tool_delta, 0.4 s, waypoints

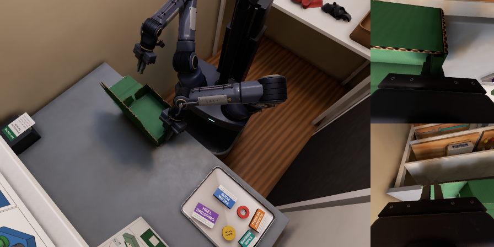R -225 916 708, -37 86 -36, 69 -1 -72, 8. L -81 925 358, -34 88 -34, 70 0 -71, 9. Base. Camera 947, 0 91 41, 100 0 0

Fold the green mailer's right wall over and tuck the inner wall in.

R502496557499491498501 L502500506500498500496 B500500500
